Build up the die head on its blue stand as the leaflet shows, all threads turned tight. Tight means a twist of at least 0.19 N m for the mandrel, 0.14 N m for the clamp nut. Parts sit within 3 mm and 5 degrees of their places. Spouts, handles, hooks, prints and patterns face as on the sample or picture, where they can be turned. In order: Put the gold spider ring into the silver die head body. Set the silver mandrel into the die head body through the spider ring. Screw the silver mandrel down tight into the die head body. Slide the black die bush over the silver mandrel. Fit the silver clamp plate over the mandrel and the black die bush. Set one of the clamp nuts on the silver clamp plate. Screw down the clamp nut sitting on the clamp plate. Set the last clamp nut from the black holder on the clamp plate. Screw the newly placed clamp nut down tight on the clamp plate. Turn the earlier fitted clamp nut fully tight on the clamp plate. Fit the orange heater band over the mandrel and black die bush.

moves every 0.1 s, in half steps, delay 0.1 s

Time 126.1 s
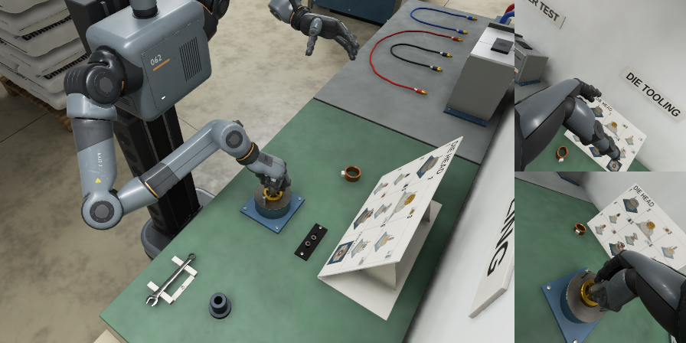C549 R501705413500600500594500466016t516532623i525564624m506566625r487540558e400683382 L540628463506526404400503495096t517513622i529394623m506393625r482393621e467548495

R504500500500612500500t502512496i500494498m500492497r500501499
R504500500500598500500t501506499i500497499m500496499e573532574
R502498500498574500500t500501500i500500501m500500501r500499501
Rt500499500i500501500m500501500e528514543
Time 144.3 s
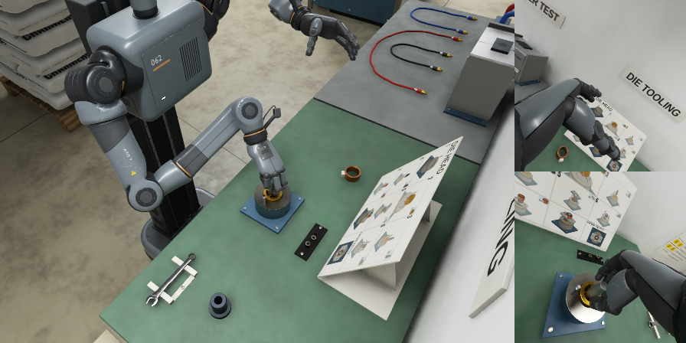C549 R502700413503600501544499410032t516522623i526571624m506571625r487540567e416692403 L540628463506526404400503495096t517513622i529394623m506393625r482393621e467548495

R488436464506508481500t500491500i501509500m500509500e483520548
R481450436509510475500t500488500i501512500m500512500e465512506
R477482413507510477500e442508482
R476512401506508479500e424506482
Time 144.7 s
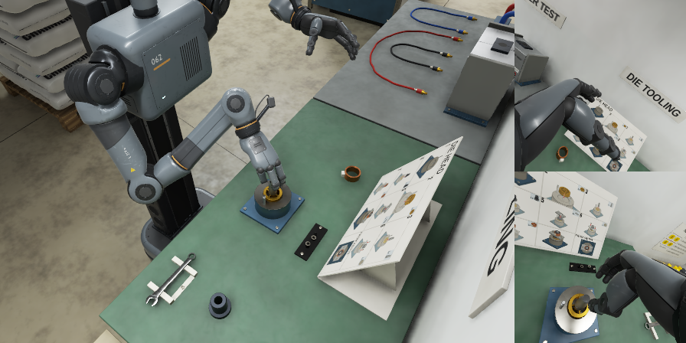C549 R500689407516599505540498408048t516515623i526579624m506579625r487541567e412695408 L540628464506526404400503495096t517513622i529394623m506393625r482393621e467548496

R475526399506508481500e415504487
R472530400506508481500e416502493 L500500500
R470528404504508480500e420498499
R464528406504508480500e421496506
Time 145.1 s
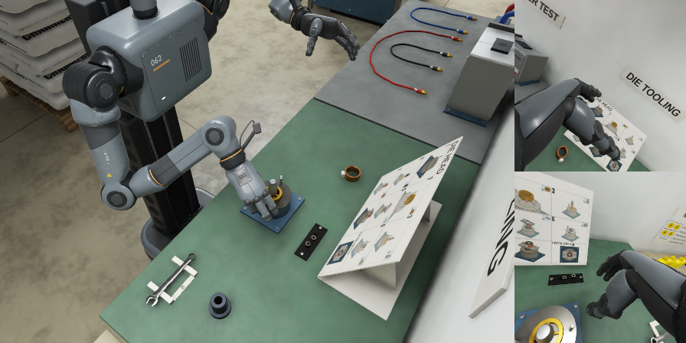C549 R495693385531595509534498406057t516510623i527583624m506583625r487541567e395696405 L540628463506526404400503495096t517513622i529394623m506393625r482393621e467548495

R458530407506508481500e422494512 L500500500
R449530410506508481500
R445528414504508480500
R440526417504508480500
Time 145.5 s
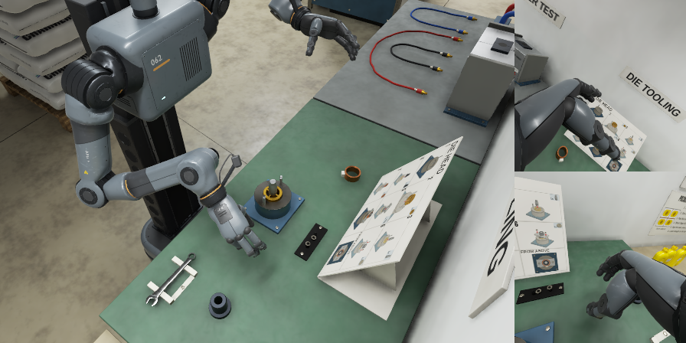C549 R487699365545589511528498404057t516510623i527583624m506583625r487541567e379694407 L540628463506526404400503495096t517513622i529394623m506393625r482393621e467548495

R434526421506508481500
R431524426506508481500
R433524432506508483500e448482519
R438522439504508484500e455482511
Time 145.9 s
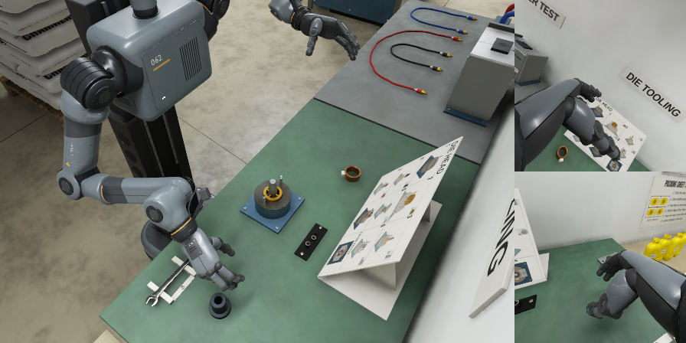C549 R473704348558581512522498403057t516510623i527583624m506583625r487541567e366692413 L540628463506526404400503495096t517513622i529394623m506393625r482393621e467548495

R449516450503506486500e467486509
R458514461503506488500e475490507
R471508473503504492500e483492504
R478508480502502496500
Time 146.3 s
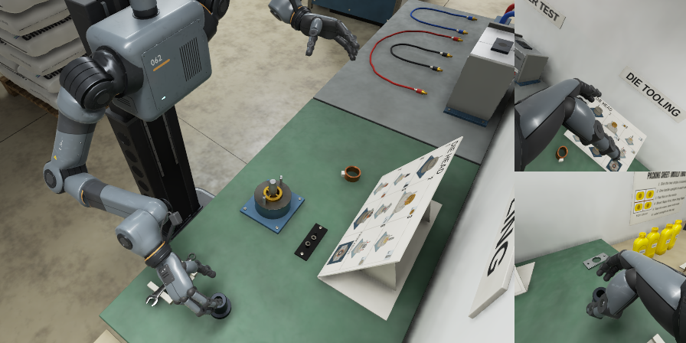C549 R462708337567574511518499402057t516510623i527583624m506583625r487541567e358688414 L540628463506526404400503495096t517513622i529394623m506393625r482393621e467548495

hold
hold
hold
hold
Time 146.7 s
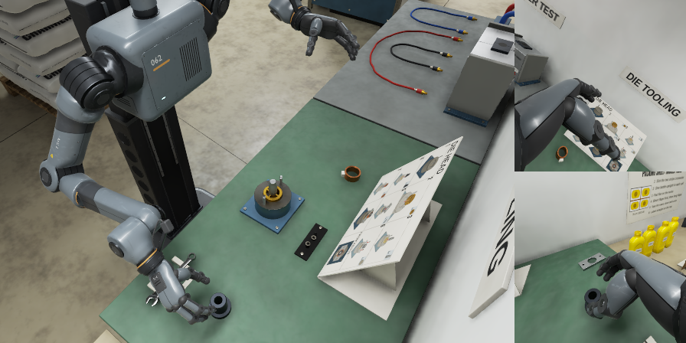C549 R459708334568572512517500401057t516510623i527583624m506583625r487541567e357687414 L540628463506526404400503495096t517513622i529394623m506393625r482393621e467548495

R510506501500502498500
R518514504
R524524505
R524530505
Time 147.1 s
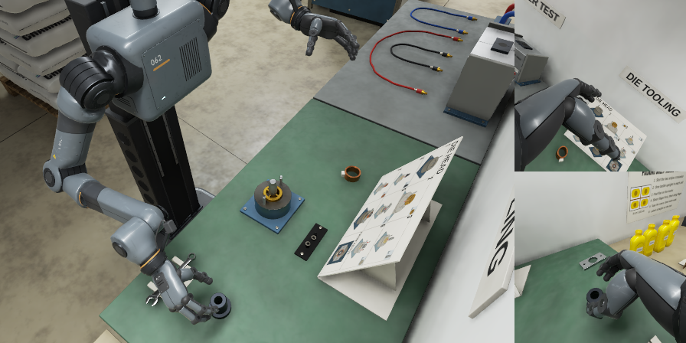C549 R461710335569572511516500401057t516510623i527583624m506583625r487541567e359689415 L540628463506526404400503495096t517513622i529394623m506393625r482393621e467548495

R514534503
R504532502
R500530502
R500522500
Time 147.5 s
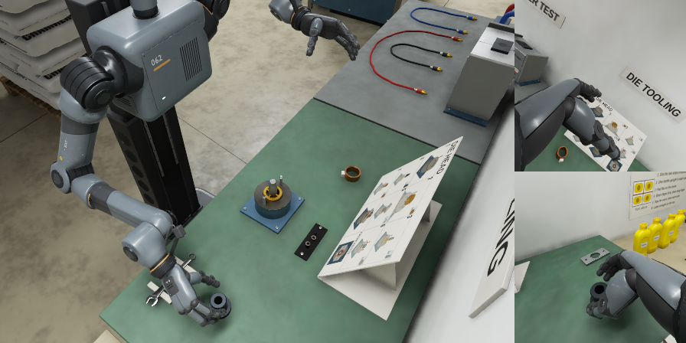C549 R464718336569572511516500401057t516510623i527583624m506583625r487541567e362691417 L540628463506526404400503495096t517513622i529394623m506393625r482393621e467548495

R500512500
hold
hold
hold
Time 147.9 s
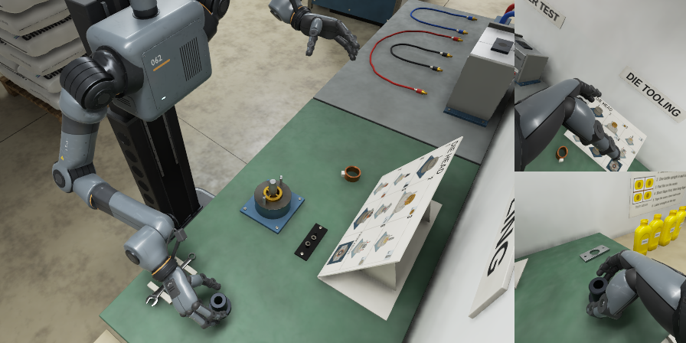C549 R464720336569572511516500401057t516510623i527583624m506583625r487541567e363691417 L540628463506526404400503495096t517513622i529394623m506393625r482393621e467548495

hold
Rt501504500i500497500m500497500
Rt501510500i499491500m500492500
Rt500513500i499488500m500488500
Rt500511500i499488500m500488500
Rt500502500i500497500m500499500
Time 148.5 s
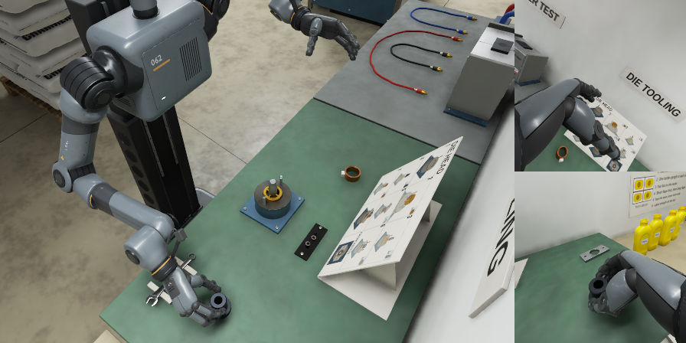C549 R464720336569572511516500401037t517520624i526574625m506574625r487541567e363691417 L540628463506526404400503495096t517513622i529394623m506393625r482393621e467548495

R500500500t501507498i500498499m500497498r500500499
Rt502523494i499491498m500491496r500500497
Rt504536487i499483495m500483493
R500496500r500500497
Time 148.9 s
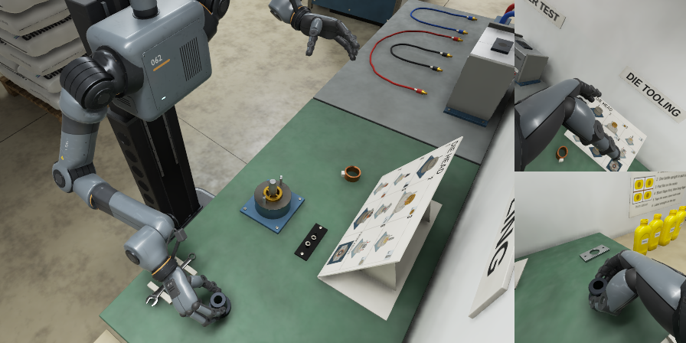C549 R464720336569572511516500401032t517523623i526572624m506573624r487541564e363691417 L540628463506526404400503495096t517513622i529394623m506393625r482393621e467548495

R500486500t504536486i498480494m500480493r500500497
R500472500r500500497
R500466500r500500497
R498468500t506536486i498481495r500500497
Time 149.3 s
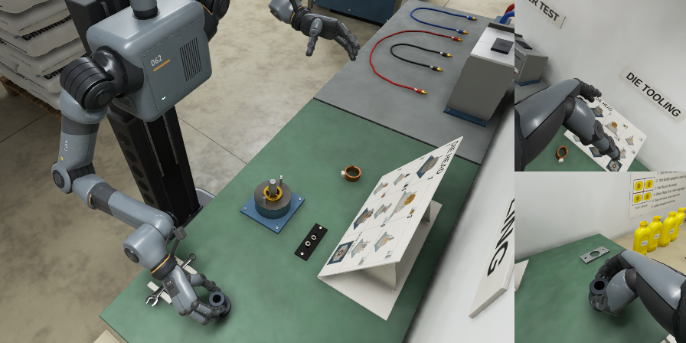C549 R464716336569572511516500401032t515524623i526571624m506573624r487541561e362691416 L540628463506526404400503495096t517513622i529394623m506393625r482393621e467548495

R498480502
Rr500501498
hold
R500498500
R502496502r500501498
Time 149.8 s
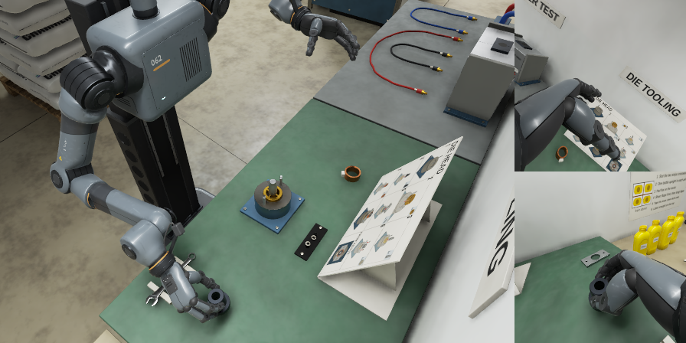C549 R464714336569572511516500401032t515523623i526571624m506572624r487542558e362690416 L540628463506526404400503495096t517513622i529394623m506393625r482393621e467548495

R505492511498496500500
R509488525498494500500
R518480542500488500500
R528472557500484502500
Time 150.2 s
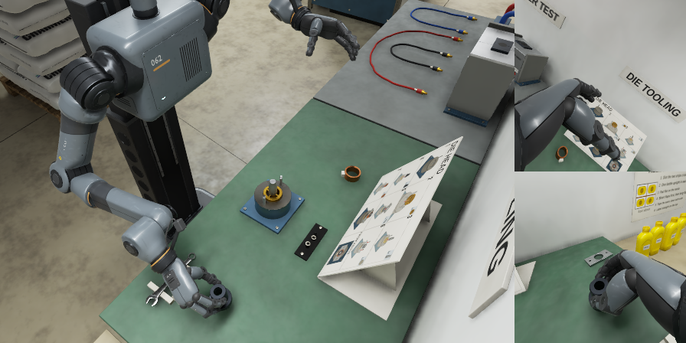C549 R467712341568572514521500402032t515523623i526571624m506572624r486542556e361690416 L540628463506526404400503495096t517513622i529394623m506393625r482393621e467548495

R535466572500480502500
R537464582500478502500e491492491
R539462587500476502500
R541460587500476500500
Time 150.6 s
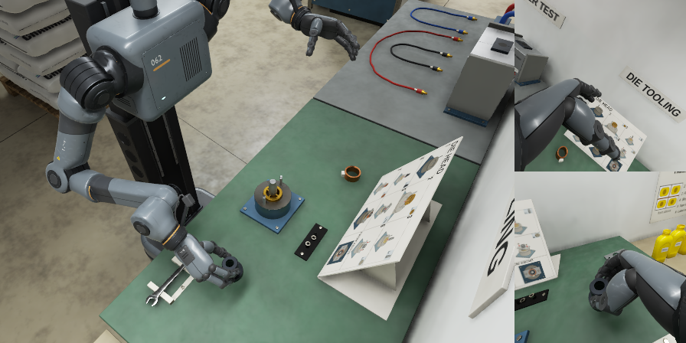C549 R475705358564573524536500407032t515523623i526571624m506572624r486542556e359689415 L540628463506526404400503495096t517513622i529394623m506393625r482393621e467548495

R541460587500474500500
R541460585500474502500
R541460585500476502500t507536486
R541462585500476502500
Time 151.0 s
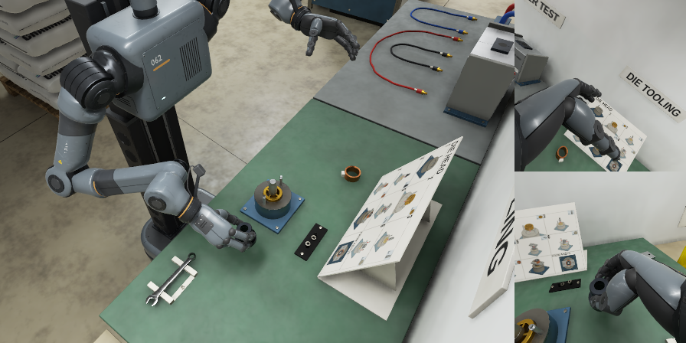C549 R484696376558574535552500415032t516523623i526571624m506572624r486542556e362690411 L540628463506526404400503495096t517513622i529394623m506393625r482393621e467548495

R541462587500476502500
R541460585500476500500
R541460587500474500500
R539462585500474502500
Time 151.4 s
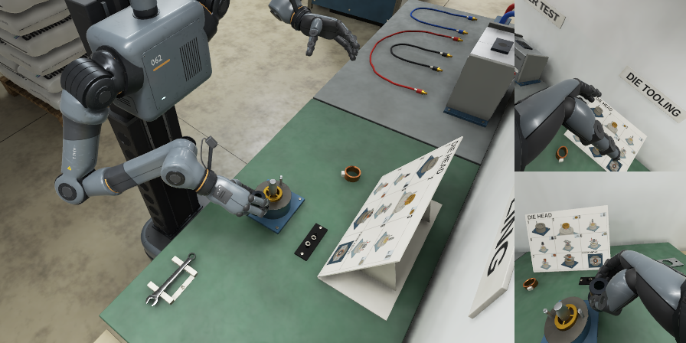C549 R493689395550574545567500425032t517523623i526571624m506572624r486542556e371691406 L540628463506526404400503495096t517513622i529394623m506393625r482393621e467548495

R538464578500478502500
R535470570500480500500
R525490553500482500500
R516508536500484500500
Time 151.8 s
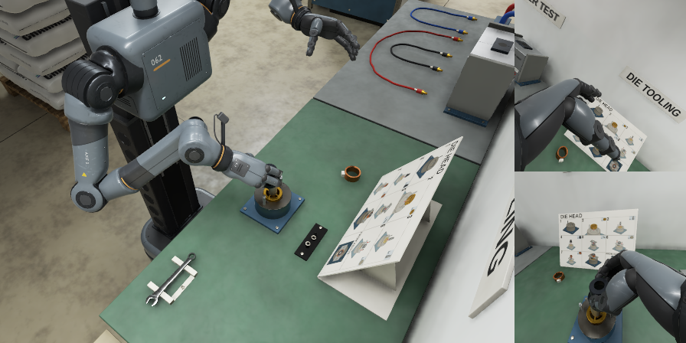C549 R500684411541575551577501437031t517523623i526571624m506572624r486542556e381693401 L540628463506526404400503495096t517513622i529394623m506393625r482393621e467548495

R508518515500488500500
R502520502500492500500
R498512498
hold
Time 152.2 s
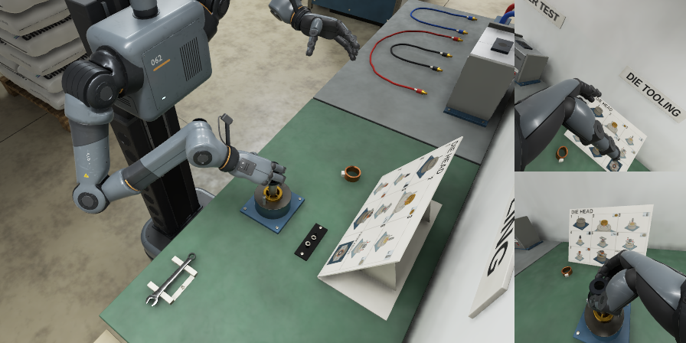C549 R501688413538575554581501442031t517523623i526571624m506572624r486542556e381692401 L540628463506526404400503495096t517513622i529394623m506393625r482393621e467548495

R500498500
hold
hold
R500502500498500502500
R502508500496500504500
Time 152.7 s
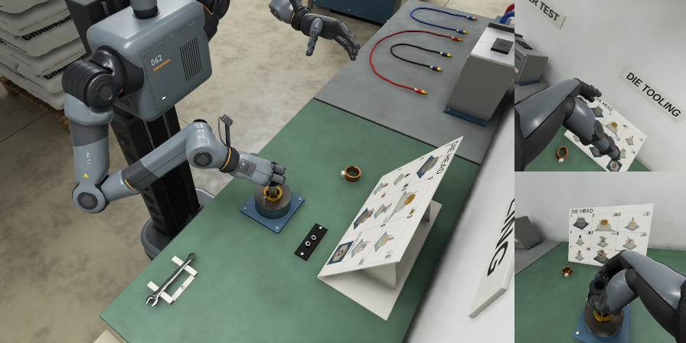C549 R501688413538575554581501441031t517523623i526571624m506572624r486542556e381692401 L540628463506526404400503495096t517513622i529394623m506393625r482393621e467548495

R504518500496500504500
R502526500
R498532500
R498532498
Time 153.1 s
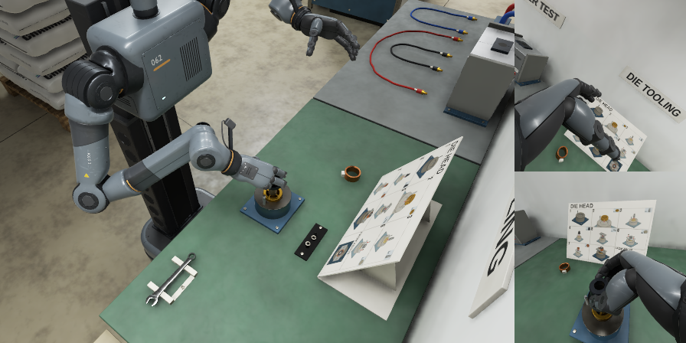C549 R501694413536577552581501442031t517523623i526571624m506572624r486542556e380693402 L540628463506526404400503495096t517513622i529394623m506393625r482393621e467548495

R498530500
R500530500
R500528500e488498501
R498522500t504537486m500481494
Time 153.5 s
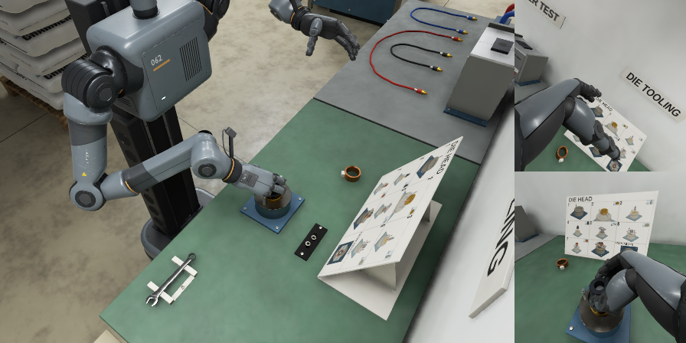C549 R501701412536577552581501442031t517523623i526571624m506572624r486542556e378693403 L540628463506526404400503495096t517513622i529394623m506393625r482393621e467548495

R498512500
hold
hold
hold
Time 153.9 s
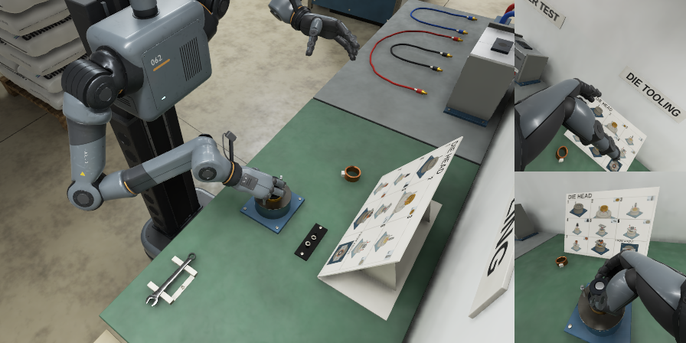C549 R501702413536577552581501442031t516523623i526571624m506572625r486542556e377692403 L540628463506526404400503495096t517513622i529394623m506393625r482393621e467548495

R500500500t503528491i499486496m500486495
Rt501510498i500495499m500495499
Rt500499500i500501500m500501500
Rt500499500i500501500m500501500
Rt500499500i500502500m500502500
Rt500499500i500502500m500502500
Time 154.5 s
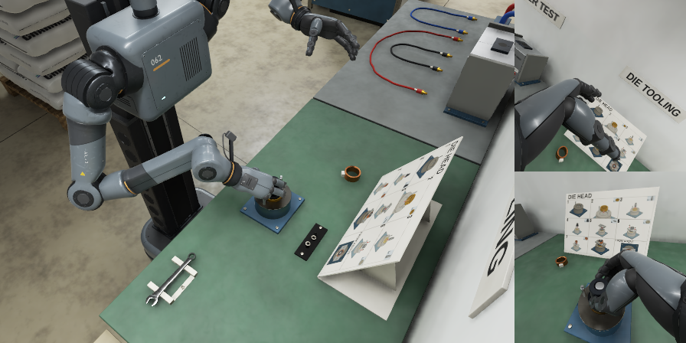C549 R501702413536577552581501441037t516520623i526573624m506574625r486542556e377692403 L540628463506526404400503495096t517513622i529394623m506393625r482393621e467548495

Rt500494500i501505500m500505500r500499502
Rt501492500i501506500m500505500r500499505
Rt501495500i500504500m500502499r500499505
Rt500499500i500501500r500499506
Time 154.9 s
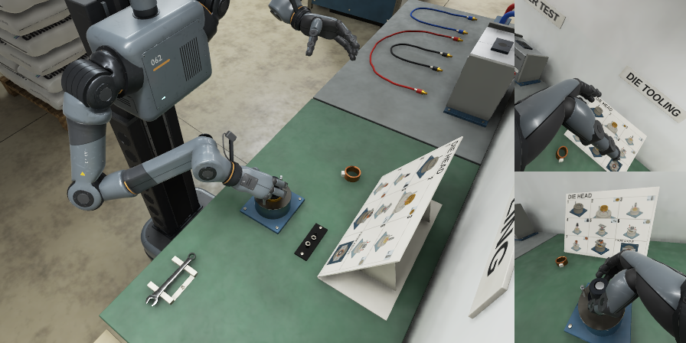C549 R501702413536577552581501442048t517514623i526578624m506579625r487541560e377692403 L540628463506526404400503495096t517513622i529394623m506393625r482393621e467548495

Rt500501500r500499505
Rr500499504
hold
Rr500500501
Rr500500501
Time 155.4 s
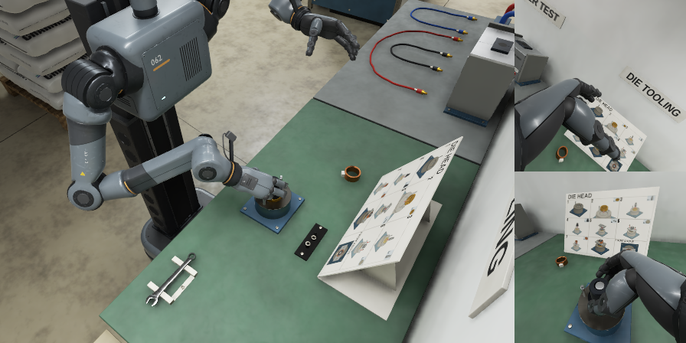C549 R501702413536577552581501442047t517515623i526579624m506578624r487540566e377692403 L540628463506526404400503495096t517513622i529394623m506393625r482393621e467548495

hold
R500490500
R500478500
R500462500
R500454500
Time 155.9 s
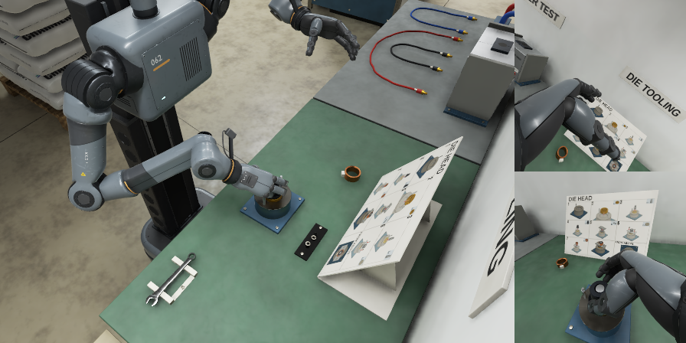C549 R501698412536577552581501441047t517515623i526579624m506578624r487540567e378692402 L540628463506526404400503495096t517513622i529394623m506393625r482393621e467548495

R500452502
R498458500
R498468500
R500478500
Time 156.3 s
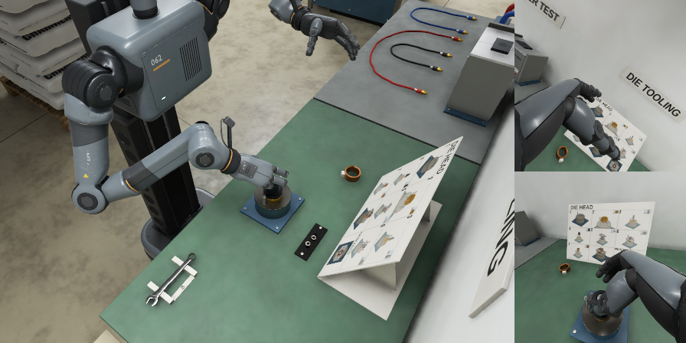C549 R501689412536577552581501441047t517515623i526579624m506578624r487540567e381692400 L540628463506526404400503495096t517513622i529394623m506393625r482393621e467548495

R500488500
R500496500
hold
hold
B502500495
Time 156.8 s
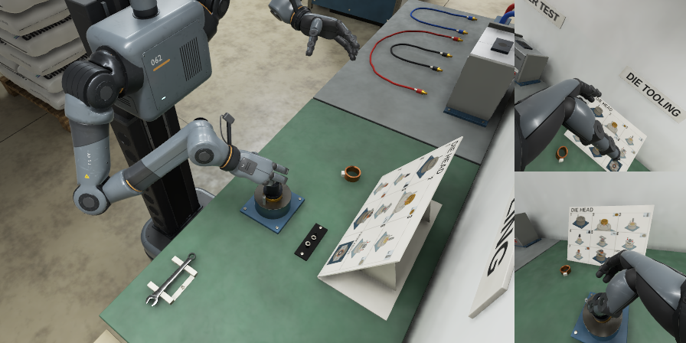C549 R501687412536577552581501442047t517515623i526579624m506578624r487540567e383692399 L540628463506526404400503495096t517513622i529394623m506393625r482393621e467548495

B508500484
B514500472
B515500470
B508500482
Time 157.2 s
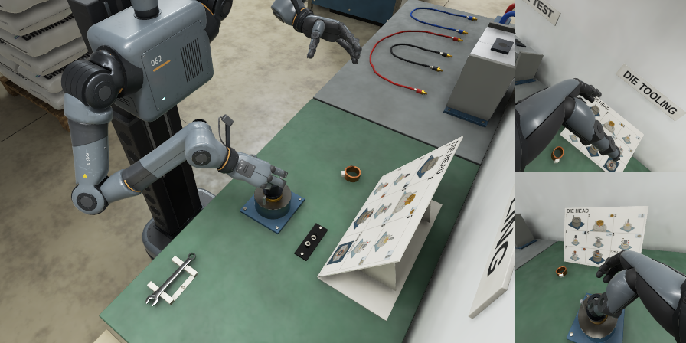C549 R500687408539578550579501438047t517515623i526579624m506578624r487540567e382692399 L541628457502526403400503499096t517513622i529394623m506393625r482393621e470548491

hold
hold
hold
hold
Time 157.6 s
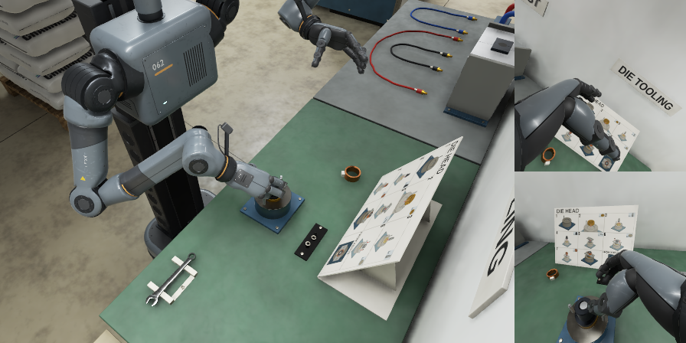C549 R499687403540577549577501436047t517515623i526579624m506578624r487540567e381692398 L542628450499526404400503502096t517513622i529394623m506393625r482393621e472548488

hold
hold
hold
hold
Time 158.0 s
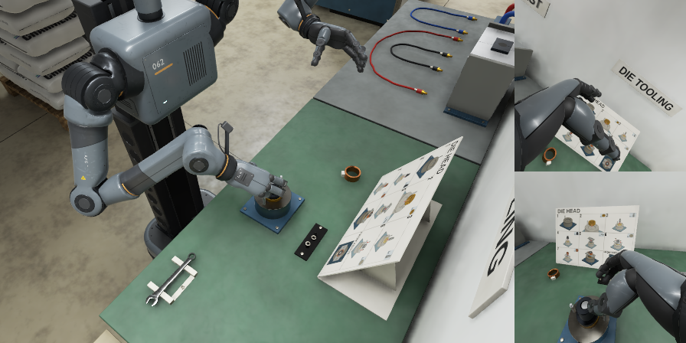C549 R500688403540577549577501436047t517515623i526579624m506578624r487540567e381692398 L543629450499526404400503502096t517513622i529394623m506393625r482393621e472548489

hold
R500504486498500502500t500498500i500502500m500503500
R499510468496498504500t500492500i501508500m500508500
R500514448491496505500t500488500i501512500m500512500
